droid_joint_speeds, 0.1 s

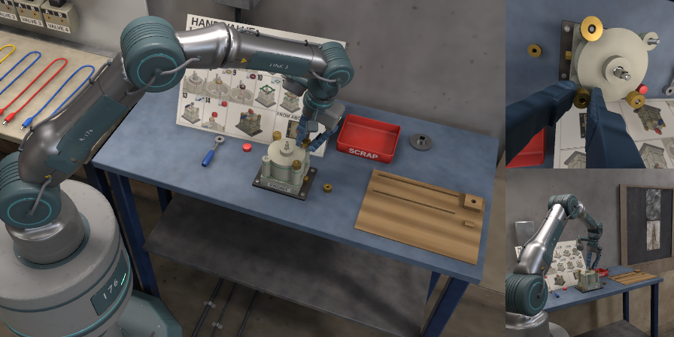R joints -37 42 71 9 76 -46, 508 410 111, -20 3 -98, -97 15 20, 19. Torso joints 110. Base. Camera 730 -508 1055, -24 62 -75, 94 35 -1

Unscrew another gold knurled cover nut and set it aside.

[-0.13, 0.09, -0.18, -0.41, 0.24, -1.84, 1.00, 0.000, 0.000, 0.000, 0.00]
